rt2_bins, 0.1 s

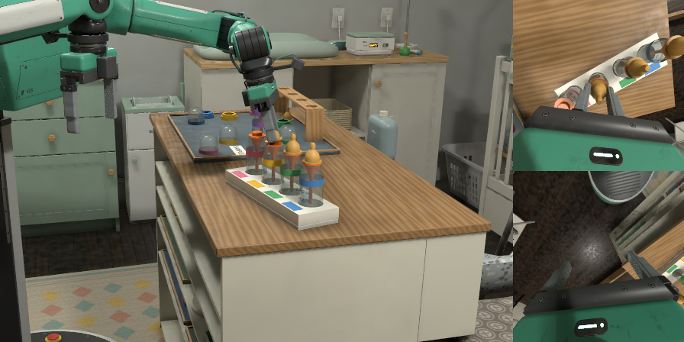R 420 -272 1097, 0 0 -100, 0 100 0, 110. L 618 149 988, 25 4 -97, 17 -99 0, 30. Base. Camera 1116 -1316 1385, -33 90 -30, 94 35 1

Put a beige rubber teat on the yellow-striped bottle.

0 128 128 128 128 128 128 0 128 128 128 128 128 128 162 128 128 128
